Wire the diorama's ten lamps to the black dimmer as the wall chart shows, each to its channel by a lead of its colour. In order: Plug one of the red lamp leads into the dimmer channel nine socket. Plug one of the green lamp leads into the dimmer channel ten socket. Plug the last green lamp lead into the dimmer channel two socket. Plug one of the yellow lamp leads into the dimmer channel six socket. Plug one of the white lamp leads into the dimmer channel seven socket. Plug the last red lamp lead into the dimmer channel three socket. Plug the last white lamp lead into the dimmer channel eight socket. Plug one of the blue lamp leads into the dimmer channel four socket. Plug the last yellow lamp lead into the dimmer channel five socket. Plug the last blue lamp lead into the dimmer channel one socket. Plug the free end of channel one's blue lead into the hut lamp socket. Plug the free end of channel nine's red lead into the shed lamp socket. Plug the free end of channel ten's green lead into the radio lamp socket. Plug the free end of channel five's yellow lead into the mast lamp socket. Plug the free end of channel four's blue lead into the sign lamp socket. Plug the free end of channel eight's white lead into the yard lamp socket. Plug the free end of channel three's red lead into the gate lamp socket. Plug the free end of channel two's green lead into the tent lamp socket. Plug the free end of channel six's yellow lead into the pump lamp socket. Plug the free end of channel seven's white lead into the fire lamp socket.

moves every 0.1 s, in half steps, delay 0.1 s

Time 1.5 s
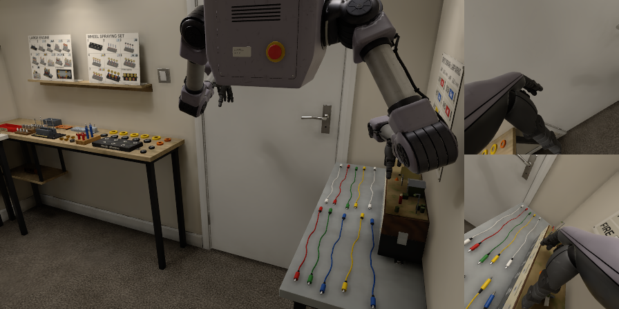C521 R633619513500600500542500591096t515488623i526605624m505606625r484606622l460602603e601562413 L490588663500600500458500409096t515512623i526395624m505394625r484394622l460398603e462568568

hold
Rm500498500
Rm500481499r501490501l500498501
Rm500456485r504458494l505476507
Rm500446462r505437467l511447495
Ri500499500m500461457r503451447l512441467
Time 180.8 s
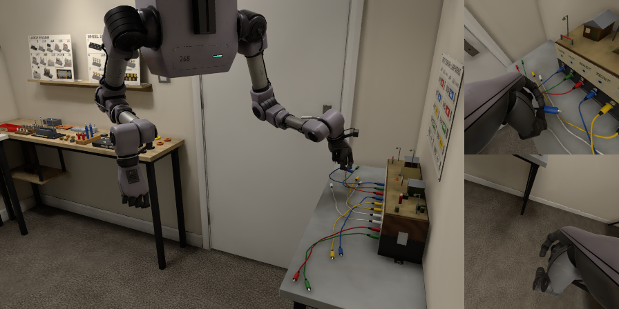C521 R422630486469587538552549430010t515529608i522564610m505543574r489540566l473538559e388560554 L610633548507596473457479412000t514461608i521448610m505455563r488458556l472460550e538579597

L550504558510440511500
L547512542506444509500
L543520518504454505500
L534520498502466504500
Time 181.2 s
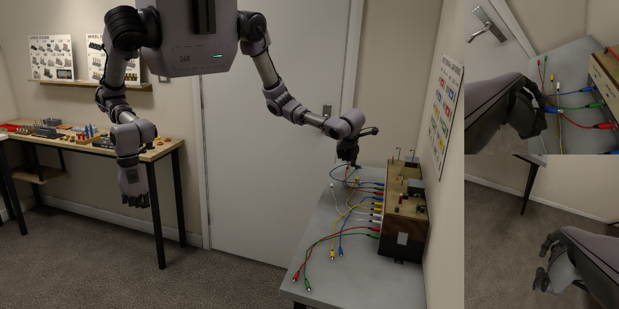C521 R422630486469587538552549430010t515529608i522564610m505543574r489540566l473538559e388560554 L620635557509598480493481402000t514461608i521448610m505455563r488457556l472460550e549576595

L517514492502482501500
hold
Lt502493497i499508495
Lt502496498i500505497
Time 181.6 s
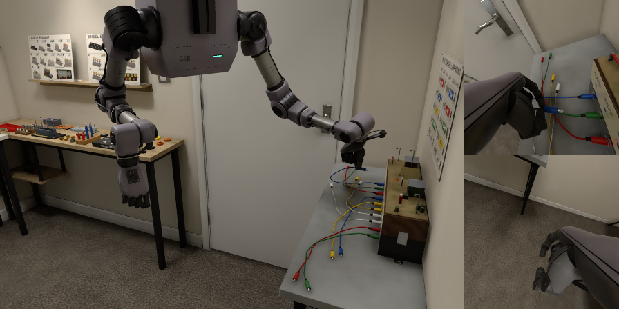C521 R422630486469587538552549430010t515529608i522564610m505543574r489540566l473538559e388560554 L623638557511598483504482402000t514461608i521448610m505455563r488457556l472460550e553576588

L501500498t502497499i500504498l500500501
Lm500500501r500500501
hold
hold
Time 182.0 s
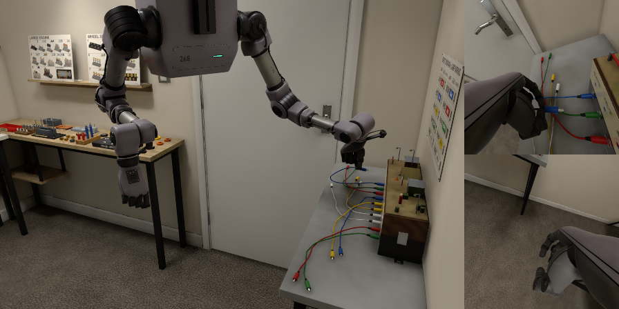C521 R422630486469587538552549430010t515529608i522564610m505543574r489540566l473538559e388560554 L623638556511598483504482402000t514462608i521448610m505455563r488457556l472460551e553577588

hold
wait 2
L521506490497490493500
L542512479498482489500
L549512475498488492500
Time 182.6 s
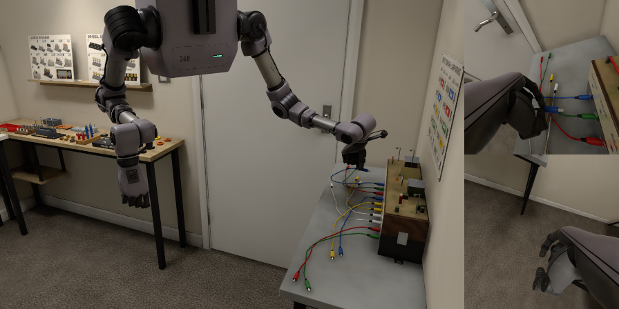C521 R422630486469587538552549430010t515529608i522564610m505543574r489540566l473538559e388560554 L626639555515597482508481402000t514462608i521448610m505455563r488457557l472460551e554577586

L545510479t502495498i500506497
L533506486t502494497i500506496
L525502487t502493497i499507496r500500499
L517500492t502494497m500500499
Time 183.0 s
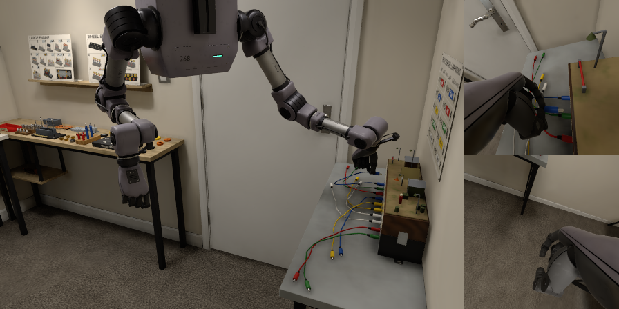C521 R422630486469587538552549430010t515529608i522564610m505543574r489540566l473538559e388560555 L635640550517597482511480403000t514462608i521448610m505455563r488457557l472460551e560575574

L510500495t502496498i500505497
L509500496m500500501r500500501
L510500495
L510498495
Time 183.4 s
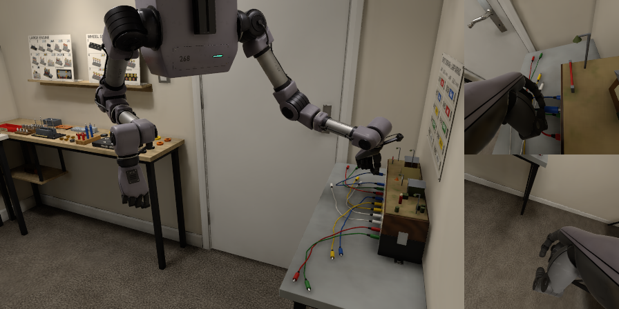C521 R422630486469587538552549430010t515529608i522564610m505543574r489540566l473538559e388560554 L637641550517597482511480403000t514462608i521448610m505455564r488457557l472460551e561575572

L512496493t502495498
Lt502494498i499506497m500500499
Li500507496r500500499
Lt503493497
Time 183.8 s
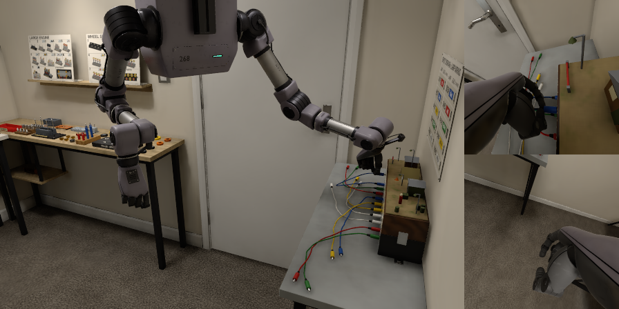C521 R422630486469587538552549430010t515529608i522564610m505543574r489540566l473538559e388560554 L638640549517597482511480403000t513461608i521447610m505455564r488457557l472460551e562574571

Li499509495
Lt503492496i499509494
L509498494i499510494
L513498491t503491495
L515496488
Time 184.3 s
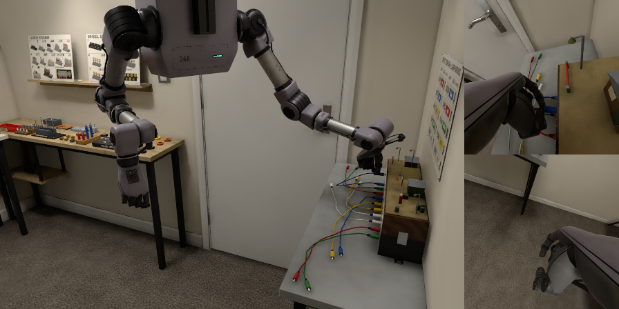C521 R422630486469587538552549430010t515529608i522564610m505543574r489540566l473538559e388560554 L639641549517597483511481403000t513460608i521447610m505455563r488457556l472460551e562574570

L518492487
L518492487
L518490487
hold
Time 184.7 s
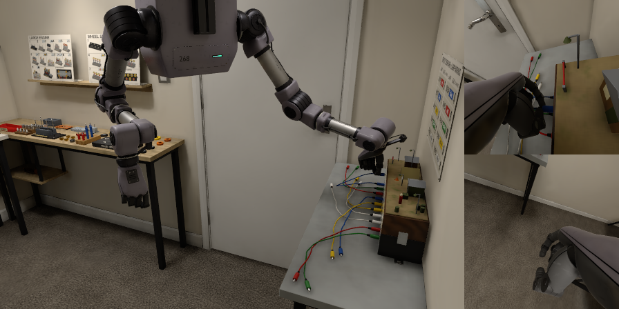C521 R421630486469587538552549430010t515529608i522564610m505543574r489540566l473538559e388560554 L639641549517597483511481403000t512459607i521446611m505455563r488457556l472460551e563574568

L513494491
L513492491
L513490491
L513490491
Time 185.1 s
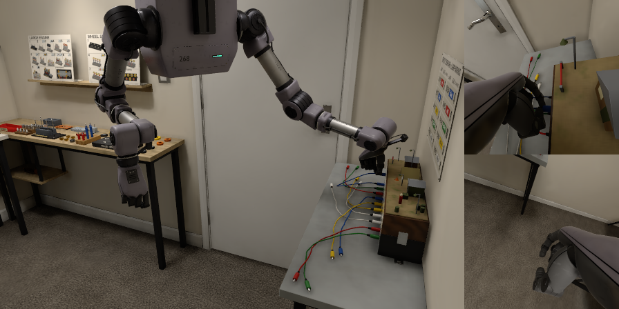C521 R421630486469587538552549430010t515529608i522564610m505543574r489540566l473538559e388560554 L640640548517597483511481403000t512459607i521446611m505455563r488457556l472460551e563573568

hold
hold
L505496496498500499500t504494497i499510493
L497498501t504501499i500502496m500501504r500501504l500502503
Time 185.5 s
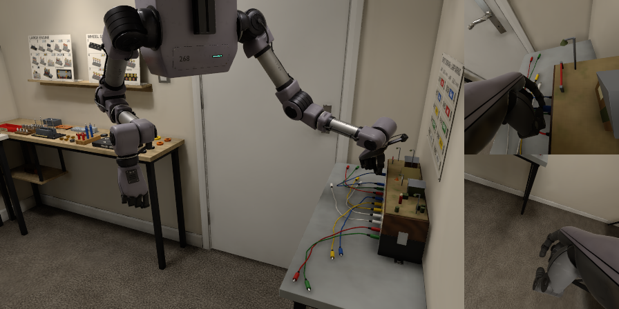C521 R421630486469587538552549430010t515529608i522564610m505543574r489540566l473538559e388560554 L640640548517597482511480403000t512459607i521446611m505455563r488457556l472460551e563573568

L496500502500500500500t503509502i501493498m500501508r500500507l501503506
L496496502t503511501i501490499m500499508r500502509l500501506
L487480506499502502500t502511501i501490501m500500506l500501505
L470464514500508500500t501506500m500501504
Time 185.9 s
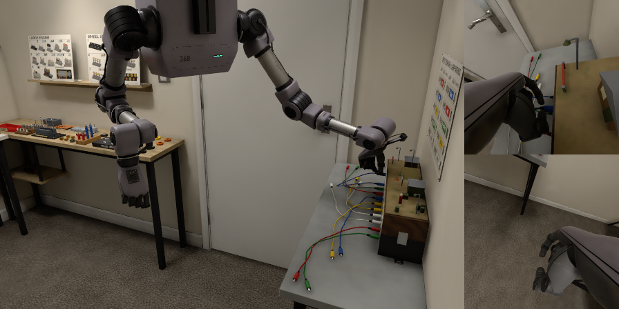C521 R422630486469587538552549430010t515529608i522564610m505543574r489540566l473538559e388560554 L639639548517597482511480403006t516468608i522439609m505455571r489459564l473462557e563574569

L442462524501526498500t500502500i500499500
L418472528499542497500t499499500
L424490515496554495500
L443502492494560494500
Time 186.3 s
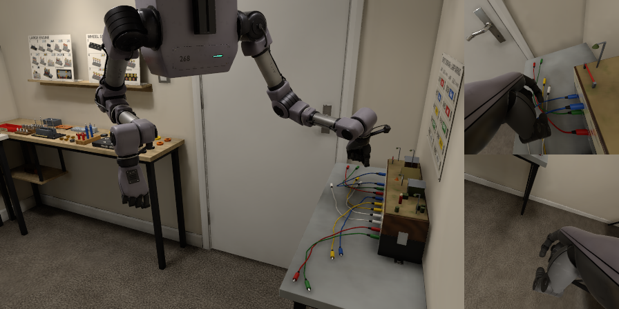C521 R422630486469587538552549430010t515529608i522564610m505543574r489540566l473538559e388560554 L626632553515597479490480403010t515472608i522436609m505457574r489460566l473463559e555576587

L458510476494562491500
L468512472493560488500
L470512473493562488500
L471512472493560488500
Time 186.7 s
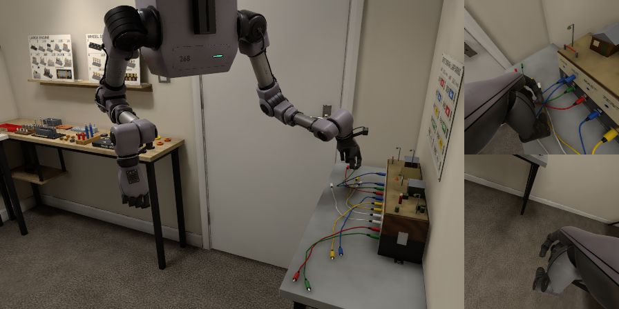C521 R422630486469587538552549430010t515529608i522564610m505543574r489540566l473538559e388560554 L617634548509595469446479419010t515471608i522436609m505457574r489460566l473463559e542577599

L471512472493560488500
L469514471493562488500
L469514471493562488500
L472512470493560488500
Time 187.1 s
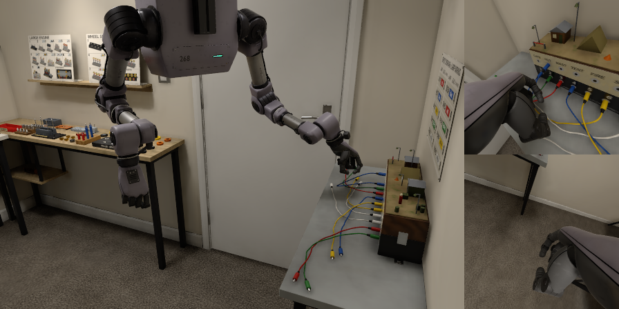C521 R422630486469587538552549430010t515529608i522564610m505543574r489540566l473538559e388560554 L610637541501593463414482452010t515471608i522436609m505457574r489460566l473463559e534577607

L472512470493558488500
L472512473492554490500
L479510477494546491500
L486506484496534495500
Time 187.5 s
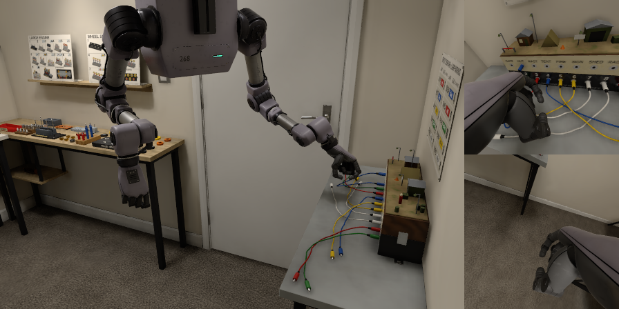C521 R422630486469587538552549430010t515529608i522564610m505543574r489540566l473538559e388560554 L604639534492591460401489495010t515471608i522436609m505457574r489460566l473463559e529575612

L494502491497518498500
hold
hold
hold
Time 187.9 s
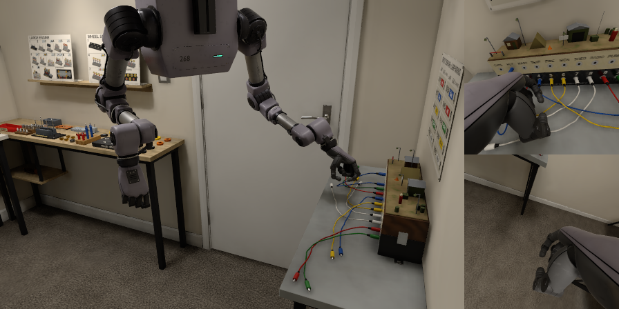C521 R422630486469587538552549430010t515529608i522564610m505543574r489540566l473538559e388560554 L603640533490591460401490503010t515471608i522436609m505457574r489460566l473463559e530574613

B501497498
B505487491
B510473481
B515459471
B519450464
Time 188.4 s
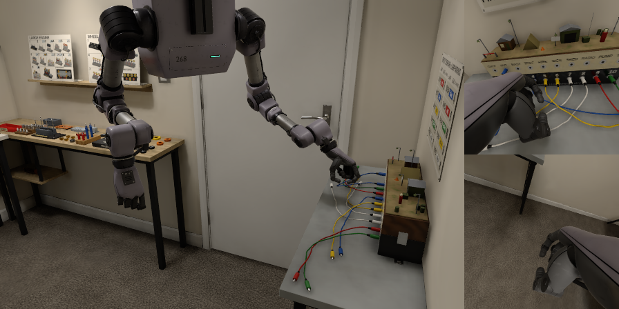C521 R417630483470587538550549428010t515529608i522564610m505543574r489540566l473538559e385560552 L600640525489591460401490506010t515471608i522436609m505457574r489460566l473463559e528574607

B520445462
B519445462
B518449464
B516458469
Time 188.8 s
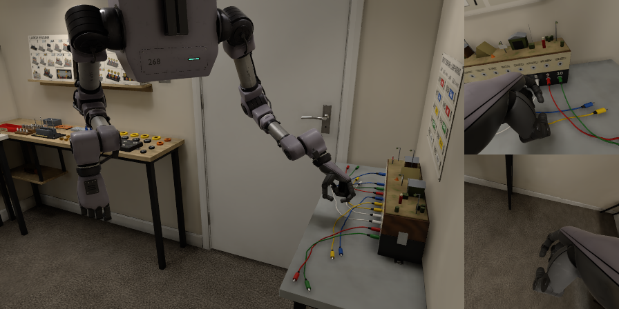C521 R394630467475587542541549423010t515529608i522564610m505543574r489540566l473538559e369560539 L580640486484591462402490518010t515471608i522436609m505457574r489460566l473463559e518574573

B512469478
B506484488
hold
hold
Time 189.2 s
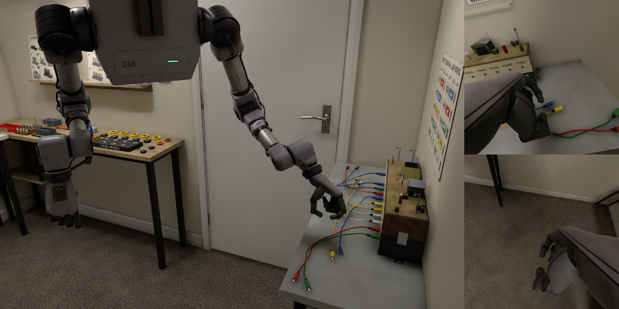C521 R382630461477587543536549420010t515529608i522564610m505543574r489540566l473538559e364560535 L569640469481591463403490524010t515471608i522436609m505457574r489460566l473463559e514574563

hold
hold
hold
hold
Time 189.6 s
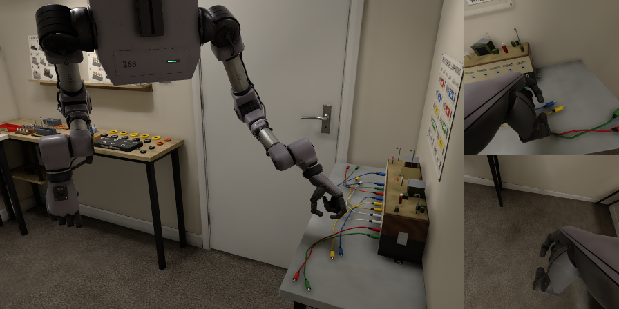C521 R383630461477587543536549421010t515529608i522564610m505543574r489540566l473538559e364560535 L570640470481591463403490524010t515471608i522436609m505457574r489460566l473463559e515574563

L484510481
L466522459
L445534436
L435542424
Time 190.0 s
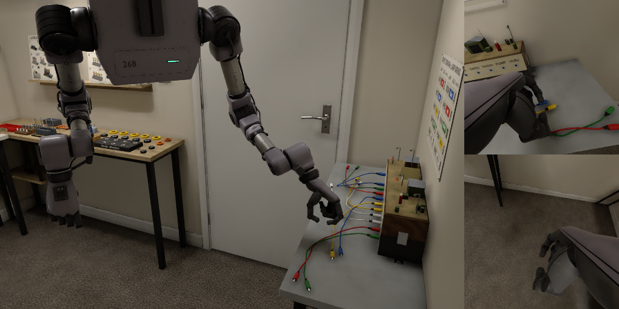C521 R383630461477587543536549420010t515529608i522564610m505543574r489540566l473538559e364560535 L563644463481591463403490524010t515471608i522436609m505457574r489460566l473463559e505580554

L429546416
L429546416501502498500
L444534434
L458526452
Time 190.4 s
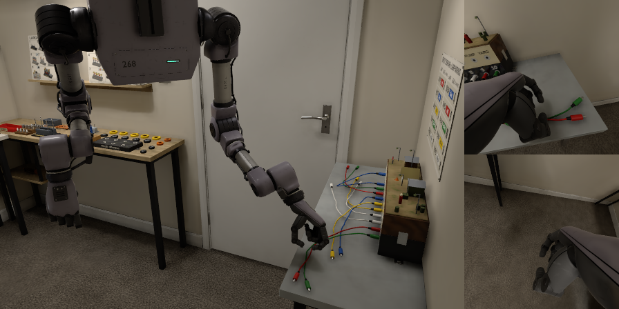C521 R383630461477587543536549420010t515529608i522564610m505543574r489540566l473538559e364560535 L550652447482591463403490524010t515471608i522436609m505457574r489460566l473463559e493586539

L479514477
hold
hold
L502500501
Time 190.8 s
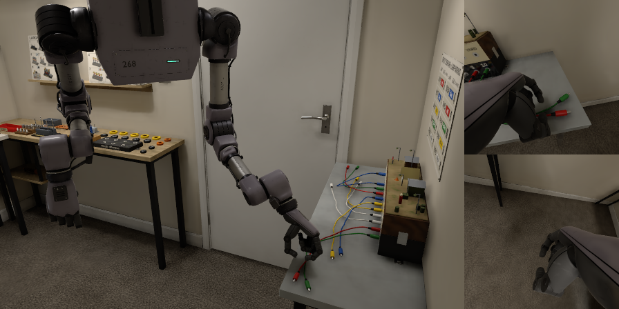C521 R383630461477587543536549420010t515529608i522564610m505543574r489540566l473538559e364560535 L546655443482591463403491524010t515471608i522436609m505457574r489460566l473463559e488587532

hold
hold
L502500501
hold
L501500503
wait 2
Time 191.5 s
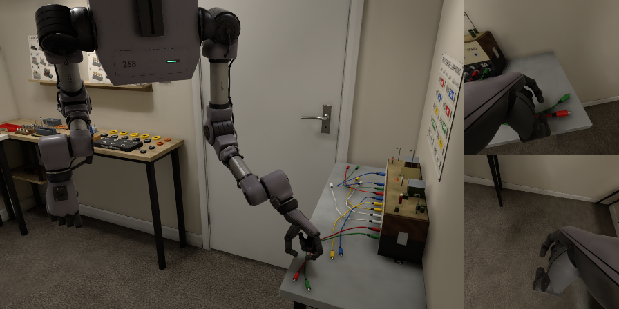C521 R383630461477587543536549421010t515529608i522564610m505543574r489540566l473538559e364560535 L547655443482591463403491524010t515471608i522436609m505457574r489460566l473463559e488587532

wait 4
L489518483502494501500
L480534467501490503500t501497499i500503499m500500499r500500499l500500499
L478540462501490503500t500499500i500501500m500499500r500500501l500499500
L484536475502490501500t501498500i500501500r500501500
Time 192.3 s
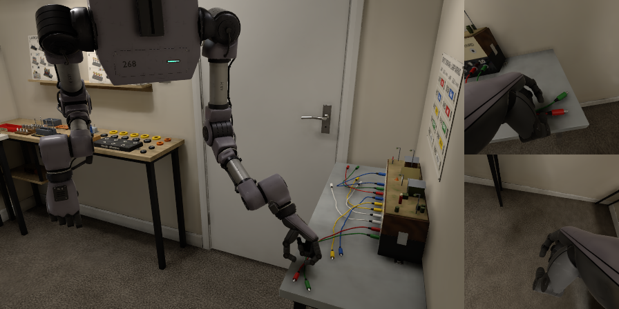C521 R383630461477587543536549420010t515529608i522564610m505543574r489540566l473538559e364560535 L544660439482591463403489520008t515470608i522438609m505457574r489460565l473463559e486587525

L488520491t501495498i500504498m500500498r500500498l500500499
L489506500t500501500i500501500m500501500r500500499l500501500
L491502507t499502500i500499501m500500501r500500501
L492502505l500500501
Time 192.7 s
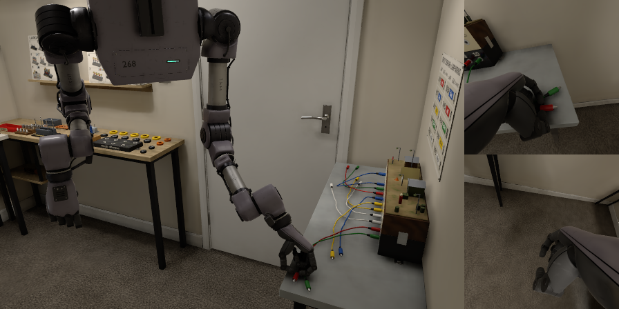C521 R383630461477587543536549421010t515529608i522564610m505543574r489540566l473538559e364560535 L541663437484592463402489516005t516468608i522439608m505457573r489460565l473463559e485587523

L500504506t500501501
L508506507
L510508508
L506510507
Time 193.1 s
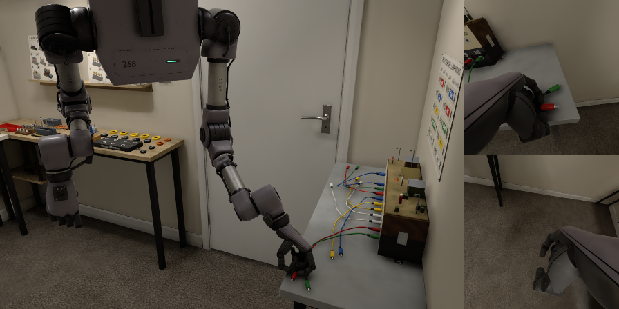C521 R383630461477587543536549420010t515529608i522564610m505543574r489540566l473538559e364560535 L542664438484591463402489516008t516470609i522438609m505456575r489460566l473463560e486587524

L503506503
hold
Lt499499500
hold
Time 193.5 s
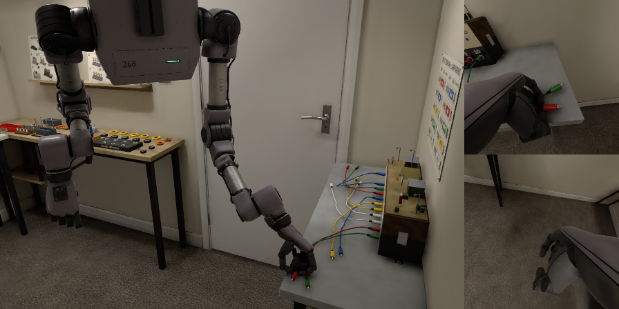C521 R383630461477587543536549420010t515529608i522564610m505543574r489540566l473538559e364560535 L542665439484591463402489516008t516470608i522439609m505456575r489460566l473463560e486587524

Lt499497500i500500501
L499506504t500495500i500504501
L499510504500500500500
Lt500497500i500504500
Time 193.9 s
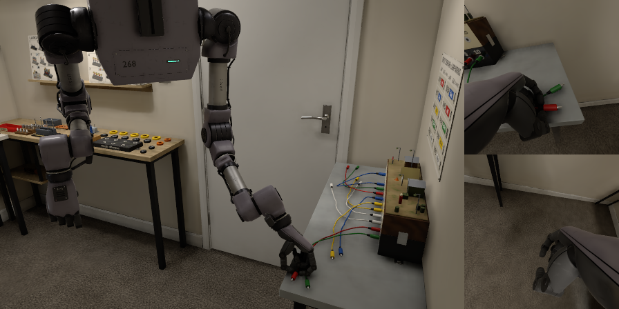C521 R383630461477587543536549420010t515529608i522564610m505543574r489540566l473538559e364560535 L543665439484591462402490517002t516466608i522441609m505456575r489460566l473463560e486587524

Lt500498500i500504500
Lt500498500i500504500
Lt499497501i499504501
Li499504501
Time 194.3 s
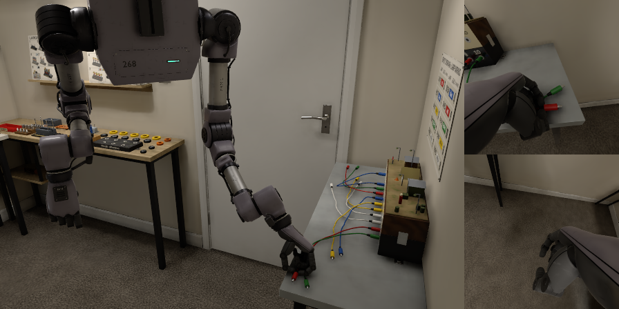C521 R383630461477587543536549420010t515529608i522564610m505543574r489540566l473538559e364560535 L543665439484591462402490517000t516464608i522445609m505456575r489460566l473463560e486587524

Lt500498499i500502499m500500499r500500499
Lt500494497i499506496m500500497r500500497l500500498
Lt501490496i500509495
Lm500500497r500500497l500500497
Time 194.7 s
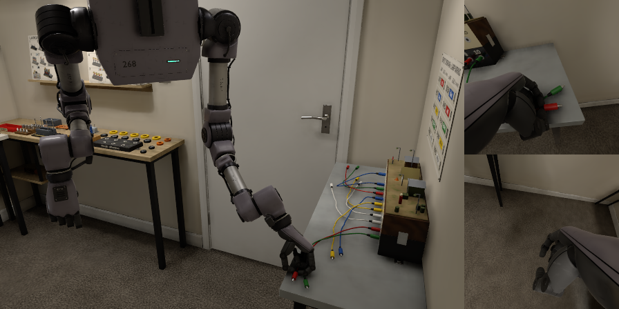C521 R383630461477587543536549420010t515529608i522564610m505543574r489540566l473538559e364560535 L543665439484591462402490517000t516463607i522446609m505456573r489460564l473462558e486587524

Lt501492497m500500497r500500497
Lm500500497r500500497l500500498
L496504505m500500497r500500497l500500498
L498484506
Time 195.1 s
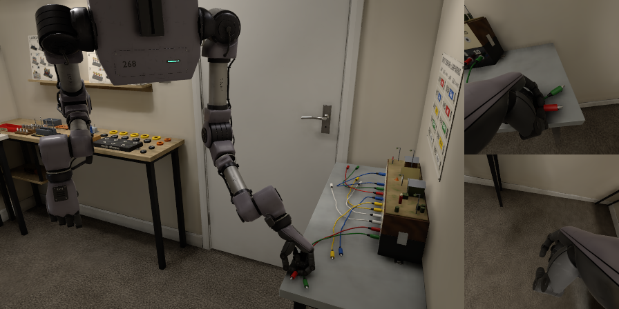C521 R383630461477587543536549420010t515529608i522564610m505543574r489540566l473538559e364560535 L543665439484591462402490517000t515462607i521447609m505456569r489460560l473462556e486587524

L502460511500498500500m500500497r500499497l500499498
L518430526501488503500t501494497m500500497l500499498
L534416545504476506500t501494498i499506497m500500497r500499498l500499498
L550416566506462507500t502495498i500505497m500500497r500499499l500499498
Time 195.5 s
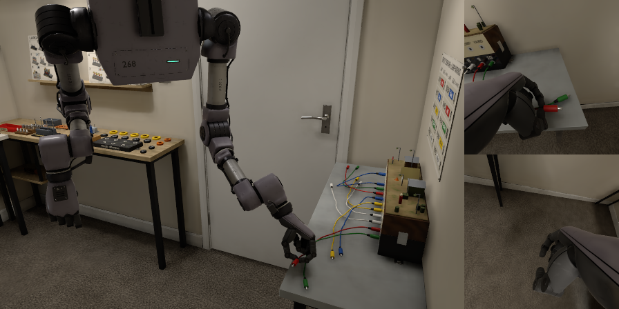C521 R383630461477587543536549421010t515529608i522564610m505543574r489540566l473538559e364560535 L545654443485591462401488510000t515462607i521447609m505456565r488459557l473462553e485587529

L561426581507448509500t502494498i500506497m500499498r500499499
L565436589509442510500t502493497i499507496r500498499l500499499
L569442590511440511500t502492496i499508495l500499499
L569456590511440511500t502491496i499509495
